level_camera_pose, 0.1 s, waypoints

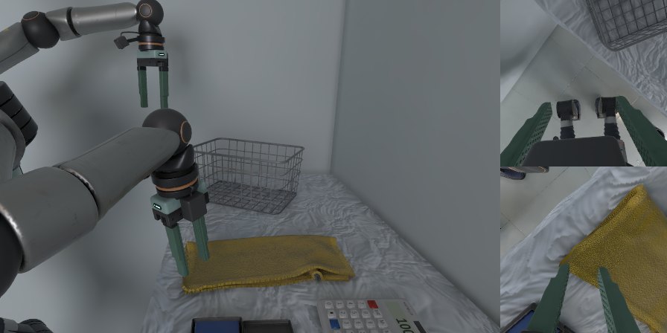R -87 308 517, 13 98 15, 63 -20 75, 35. L -256 89 935, 0 100 0, 76 0 -64, 80. Camera 361, 1 26 96, 100 -3 0
R478577379513598515563480575035 L436522484500600500576500436080

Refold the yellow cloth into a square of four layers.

R478575383512599510577485562044
